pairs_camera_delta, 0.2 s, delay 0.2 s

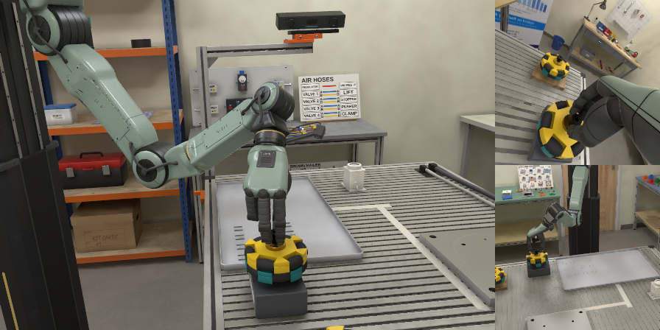R 54 128 797, 4 95 30, -22 30 -93, 19, tips 20 37 148, 32 75 151, 8 76 150, -13 52 67. Base. Camera 517, -4 -95 -30

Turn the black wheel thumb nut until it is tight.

position x=-1 y=+0 z=+1 rotation rx=-1.0 ry=-25.9 rz=-8.1 grip=+8 thumb thumb_x=+0 thumb_y=-4 thumb_z=+0 index index_x=+0 index_y=+4 index_z=+0 middle middle_x=+0 middle_y=+5 middle_z=+0 ring ring_x=+0 ring_y=+0 ring_z=+0 | base forward=+0 left=+0 turn_left=+0.0
